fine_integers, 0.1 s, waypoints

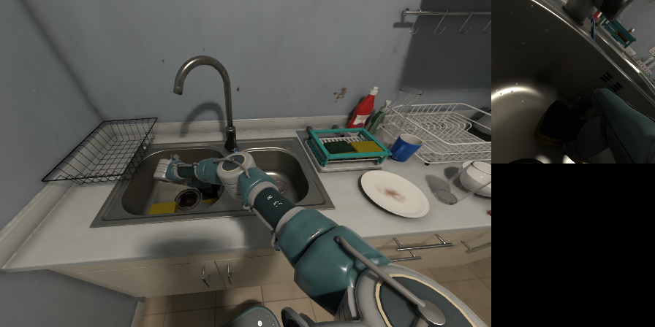R 609 -83 739, -3 -15 -99, -18 -97 16, 39, tips 15 15 125, 24 70 125, 7 69 125, -9 40 59, -21 39 53. Base. Head -25 44. Camera 129 -36 1349, 65 -30 -70, -42 -91 0
60856,-8278,73907,29731,-2720,-266,3871,1535,1549,12468,2357,6958,12521,653,6883,12511,-946,4023,5879,-2101,3921,5323,0,0,0,-4368,7674

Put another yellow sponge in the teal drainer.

60856,-8278,87907,29779,201,-4,2245,1579,2398,12351,2254,6211,12416,644,6195,12299,-999,4163,5661,-2134,4123,5110,-43,-95,-4,-4339,7606
